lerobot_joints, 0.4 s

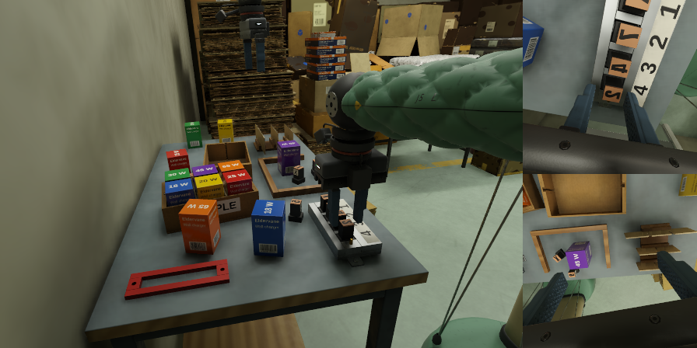R joints -19 116 0 114 -74 62 -156, 616 -583 302, 0 0 -100, 0 -100 0, 110. L joints 73 20 -100 109 70 -81 -7, 598 -102 69, 0 0 -100, -99 15 0, 36. Torso joints 798. Camera 873 293 372, -26 -87 -41, -95 31 -5
{"right_j1.pos": -19.1, "right_j2.pos": 116.2, "right_j3.pos": 0.0, "right_j4.pos": 113.7, "right_j5.pos": -73.8, "right_j6.pos": 61.9, "right_j7.pos": -155.9, "right_grip.pos": 100, "left_j1.pos": 73.4, "left_j2.pos": 20.1, "left_j3.pos": -99.5, "left_j4.pos": 108.7, "left_j5.pos": 69.7, "left_j6.pos": -81.1, "left_j7.pos": -6.8, "left_grip.pos": 33, "t1.pos": 798.3}

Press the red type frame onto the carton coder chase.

{"right_j1.pos": -19.2, "right_j2.pos": 116.2, "right_j3.pos": 0.1, "right_j4.pos": 113.6, "right_j5.pos": -73.7, "right_j6.pos": 61.9, "right_j7.pos": -156.0, "right_grip.pos": 100, "left_j1.pos": 78.8, "left_j2.pos": 18.5, "left_j3.pos": -97.5, "left_j4.pos": 100.1, "left_j5.pos": 77.0, "left_j6.pos": -81.1, "left_j7.pos": -35.6, "left_grip.pos": 51, "t1.pos": 798.3}
